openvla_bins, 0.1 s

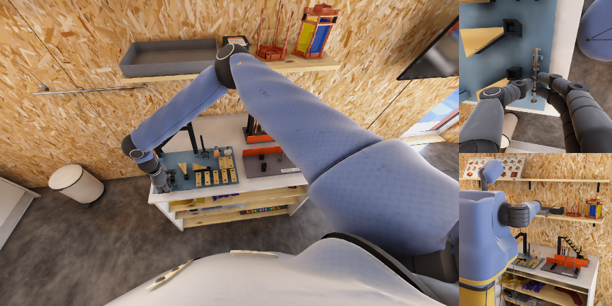R -334 171 874, -2 52 86, 12 85 -51, 6, tips 0 -15 176, 15 12 178, -15 13 178. Head -9 52. Camera 837, 0 -62 -79

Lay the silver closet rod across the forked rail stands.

137 120 121 128 128 128 0 128 128 128 128 128 128 128 128 128 128 128
